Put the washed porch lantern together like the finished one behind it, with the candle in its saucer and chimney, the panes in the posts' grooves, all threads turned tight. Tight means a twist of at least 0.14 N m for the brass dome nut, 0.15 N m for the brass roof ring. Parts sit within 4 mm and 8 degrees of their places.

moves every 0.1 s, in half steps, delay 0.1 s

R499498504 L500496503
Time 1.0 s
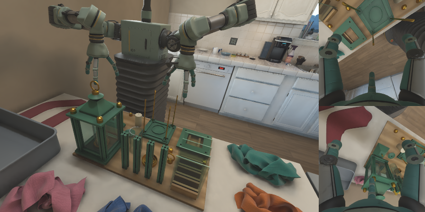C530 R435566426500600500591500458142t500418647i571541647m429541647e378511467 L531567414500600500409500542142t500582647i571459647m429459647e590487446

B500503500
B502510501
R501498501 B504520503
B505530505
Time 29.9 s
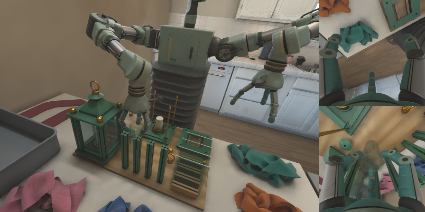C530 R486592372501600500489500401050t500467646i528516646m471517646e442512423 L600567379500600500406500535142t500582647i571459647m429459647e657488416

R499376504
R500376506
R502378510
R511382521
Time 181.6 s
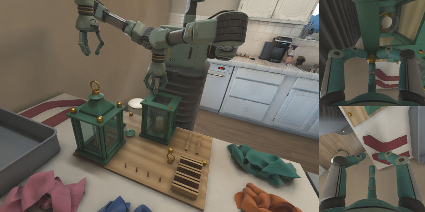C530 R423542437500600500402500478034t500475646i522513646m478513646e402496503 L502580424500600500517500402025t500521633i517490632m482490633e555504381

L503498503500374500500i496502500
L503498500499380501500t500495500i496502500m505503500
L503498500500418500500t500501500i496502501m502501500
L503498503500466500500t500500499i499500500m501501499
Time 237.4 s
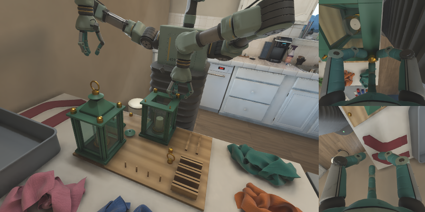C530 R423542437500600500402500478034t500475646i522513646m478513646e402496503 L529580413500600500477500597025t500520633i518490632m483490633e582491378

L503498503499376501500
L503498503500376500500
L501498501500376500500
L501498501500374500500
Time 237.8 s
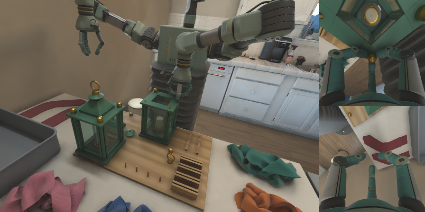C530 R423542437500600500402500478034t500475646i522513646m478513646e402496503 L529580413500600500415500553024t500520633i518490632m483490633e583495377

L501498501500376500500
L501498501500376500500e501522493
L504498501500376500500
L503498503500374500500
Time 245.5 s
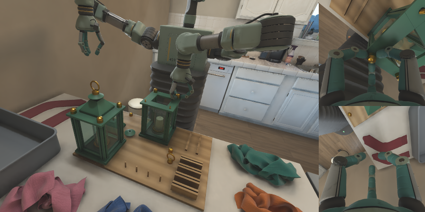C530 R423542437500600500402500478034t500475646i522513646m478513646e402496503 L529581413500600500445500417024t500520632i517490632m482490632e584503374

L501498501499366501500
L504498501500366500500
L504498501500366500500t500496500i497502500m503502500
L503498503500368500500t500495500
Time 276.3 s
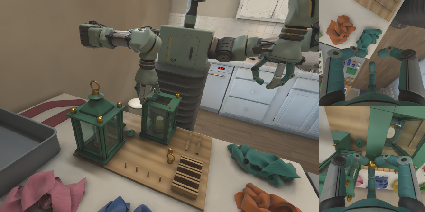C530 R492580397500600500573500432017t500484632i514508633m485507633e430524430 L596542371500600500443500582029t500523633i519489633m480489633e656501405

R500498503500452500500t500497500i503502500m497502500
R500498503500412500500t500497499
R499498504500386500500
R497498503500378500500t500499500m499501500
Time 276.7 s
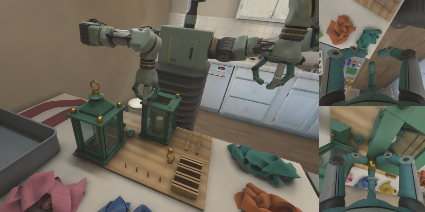C530 R492580397500600500595500470023t500480632i517510633m483509633e430520430 L596542371500600500443500582029t500523633i519489633m480489633e656501405

R497498503500376500500
R499496501500376500500m500501500
R500496503500376500500
R500496503500376500500
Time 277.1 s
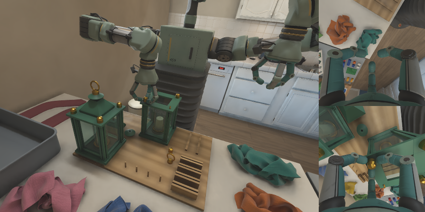C530 R492580397500600500593500536024t500480632i517510633m482510633e430516430 L596542371500600500443500582029t500523633i519489633m480489633e655501405

R499498504500374500500
R497498503501374499500
R497498503501374499500
R497498503500376500500
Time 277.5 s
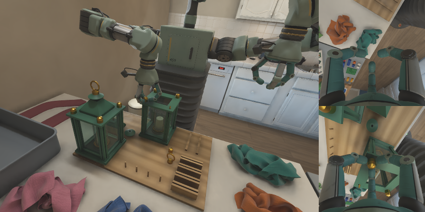C530 R492580397500600501540500592024t500480632i517510633m483510633e431511431 L596542371500600500443500582029t500523633i519489633m480489633e655501405

R500498503499376499500
R500498503499376499500
R500498503500376500500
R499498504500376500500
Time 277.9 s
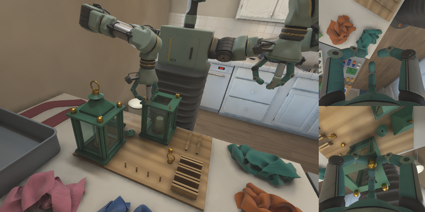C530 R492580397500600500455500589024t500480632i517510633m483510633e432507431 L596542371500600500443500582029t500523633i519489633m480489633e655501405

R497496503500374500500
R497498503501374499500
R499498501500374500500
R500498503500376500500
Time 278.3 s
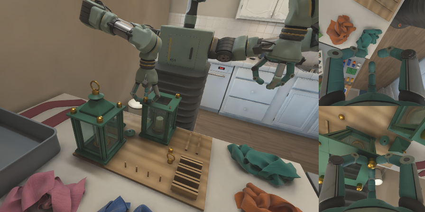C530 R492580397500600500405500531024t500480632i517510633m483510633e433503431 L596542371500600500443500582029t500523633i519489633m480489633e655501405

R500498503500376500500
R499496504500376500500
R497496503501374499500
R499498504501374499500
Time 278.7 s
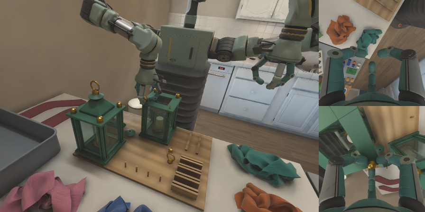C530 R492580397500600500410500455024t500480632i517510633m483510633e434500432 L596542371500600500443500582029t500523633i519489633m480489633e655501405

R499498501500376500500
R499498501500376500500
R500496503500376500500
R499498504501374499500t500504501i496498500m504498500
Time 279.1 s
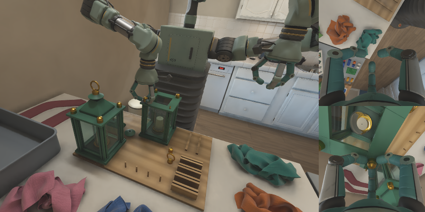C530 R492580397500600500468500405024t500480632i517510633m483510633e435498432 L596542371500600500443500582029t500523633i519489633m480489633e655501405

R499498504500374500500t500505501i495497500
R497498503500382500500m505498500
R499498501500418500500t500505500i500500499m502499500
R500498503500468500500t500501499i498498498m503499498
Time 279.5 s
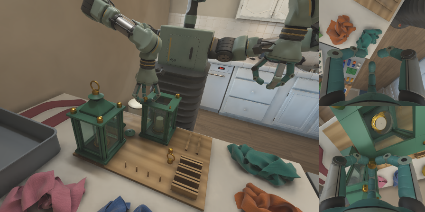C530 R492580397500600500537500407017t500484634i514509633m485508634e436497432 L596542371500600500443500582029t500523633i519489633m480489633e655501405

R500498503500536500500t500503497i494496496m506497496
R500498503500590500500t500504496i492494495m508496495
R499498504500622500500t500503497i494496496m506497496
R499496504499630499500
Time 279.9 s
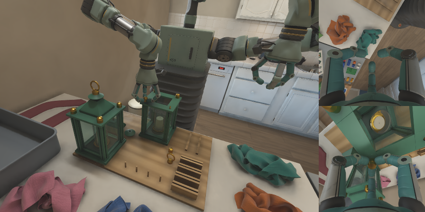C530 R492580397500600501508501400015t500484632i514508633m486508633e436497432 L596542371500600500443500582029t500523633i519489633m480489633e655501405

R499496504497632500500t500504497i493497496m506497496
R500498503500634500500i492497495m507496495
R500496503500634500500t500505497i491496495e498510496
R500496503500634500500
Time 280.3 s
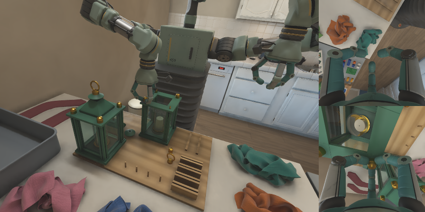C530 R492580397500600500424500435015t500484632i514508632m486508632e434500432 L596542371500600500443500582029t500523633i519489633m480489633e656501405

R500496503499634501500
R500498503499634501500
R497496503500634500500
R497496503500634500500
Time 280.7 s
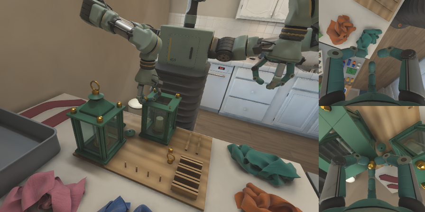C530 R492580397500600500401500512015t500484632i514508633m486507632e434503431 L596543371500600500443500582029t500523633i519489633m480489633e656501405

R497496503500634500500
R500498503499634501500
R497498503499634501500
R497496503499634501500
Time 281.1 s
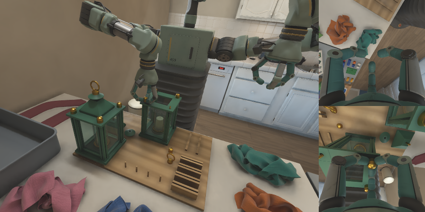C530 R492580397500600500443500582015t500484632i514507633m486507632e432506431 L596542371500600500443500582029t500523633i519489633m480489633e656501405

R497496503500634500500
R497498503500634500500
R497498503500634500500
R499496504499634501500
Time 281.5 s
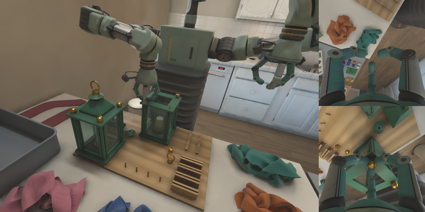C530 R492580397500600500523500597015t500484632i513507633m486507632e431511431 L596543371500600500443500582029t500523633i519489633m480489633e656501405

R499498504499634501500
R499498504500634500500
R499498504499634499500
R499496504500634500500e496524499
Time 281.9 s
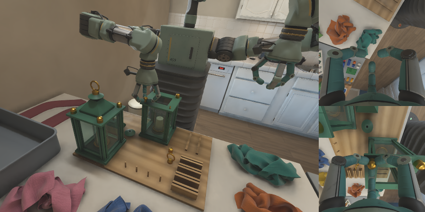C530 R492581397500600500582500557015t500484632i513507632m486507632e431514430 L596543371500600500443500582029t500523633i519489633m480489633e655501405

R499496504500634500500
R499498504500634500500
R499498504500634500500
R499496504499626501500
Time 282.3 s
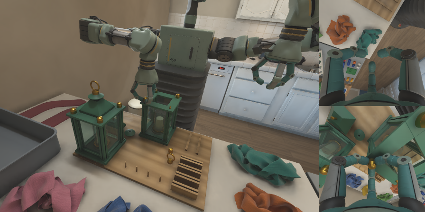C530 R492581397500600500594500467015t500484632i513508633m486507632e430521430 L596542371500600500443500582029t500523633i519489633m480489633e655501405

R499496504500588500500
hold
R499498504500512500500
hold
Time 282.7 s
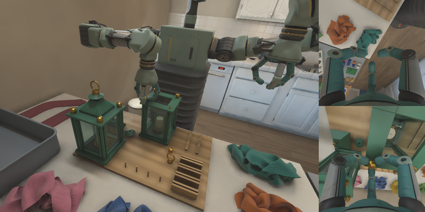C530 R492581397500600500575500434015t500485632i513508633m486507632e430523430 L596542371500600500443500582029t500523633i519489633m480489633e655501405

hold
R500496503500504500500t500504498i494497496m506497496
R500496503500506500500t500501499i498499499m502499499
R499496504500502500500t500499500i501500500m499500500
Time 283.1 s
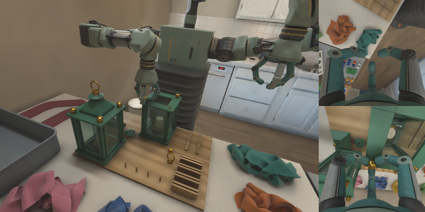C530 R492581397500600501574500433015t500484632i513508633m486508632e430523430 L596542371500600500443500582029t500523633i519489633m480489633e655501405

R499498504499488499500t500498500i502501500m498501500
R499498504499450499500t500497500i503502500m497502500
R500498503500412500500t500497500
R499498501500386500500
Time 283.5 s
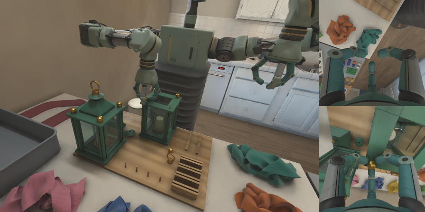C530 R492581397500600500588500453022t500481633i517509633m483509633e430522430 L596542371500600500443500582029t500523633i519489633m480489633e655501405

R499498501500378500500i501501500
R499498501500376500500
R497496503500376500500
R499496504500376500500
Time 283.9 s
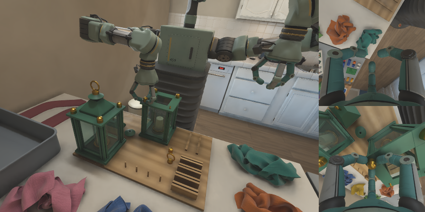C530 R492581397500600500598500519024t500480633i517510633m482510633e430518430 L596542371500600500443500582029t500523633i519489633m480489633e655501405

R500496503499374499500
R500498503500374500500
R500498503500376500500
R497498503500376500500
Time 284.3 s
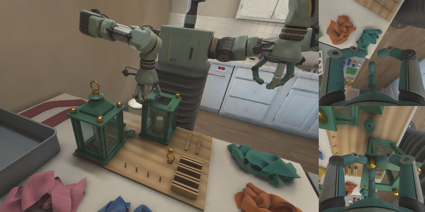C530 R492581397500600500548500588024t500480633i517510633m482510633e431511431 L596542371500600500443500582029t500523633i519489633m480489633e655501405

R497498503501376499500
R497498503501374499500
R500498503500374500500
R500496503499376499500
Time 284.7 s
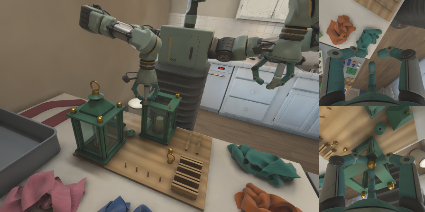C530 R492581397500600500472500596024t500480633i517510633m482510633e432507431 L596542371500600500443500582029t500523633i519489633m480489633e655501405

R499498504500376500500
R497496503500376500500
R499498504500374500500
R499498501500374500500
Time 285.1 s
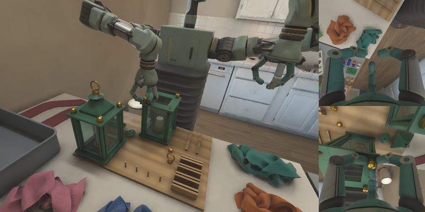C530 R492580397500600500418500557024t500480633i517510633m482510633e433505431 L596542371500600500443500582029t500523633i519489633m480489633e655501405

R500498503501374499500
R500498503501376499500
R497498503500376500500
R497498503500376500500
